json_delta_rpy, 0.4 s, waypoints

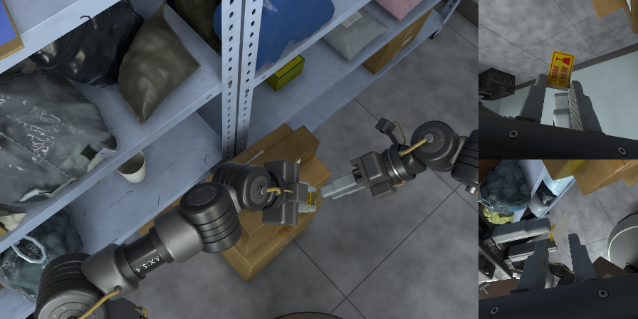R 449 84 813, -20 72 -67, 19 -64 -74, 26. L 436 126 798, 19 -64 -74, 97 3 23, 27. Camera 152 269 1646, 39 0 -92, 7 -100 3

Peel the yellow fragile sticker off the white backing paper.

{"right": {"position": {"x": -1.9, "y": 5.0, "z": -5.2}, "rotation": {"roll": -0.3, "pitch": 0.0, "yaw": -0.2}}, "left": {"position": {"x": 0.2, "y": 0.1, "z": 0.0}, "rotation": {"roll": -2.4, "pitch": 12.7, "yaw": 14.3}, "grip": 0.20}}
